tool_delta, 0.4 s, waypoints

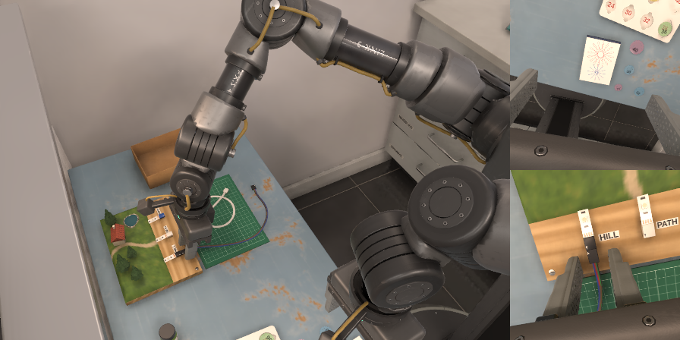R -153 779 493, -18 98 -9, -44 0 90, 27. L 132 585 223, 0 100 0, -50 0 87, 110. Camera 807, -1 74 67, 100 1 0

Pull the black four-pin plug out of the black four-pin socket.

R500499502500501500473 L500500500
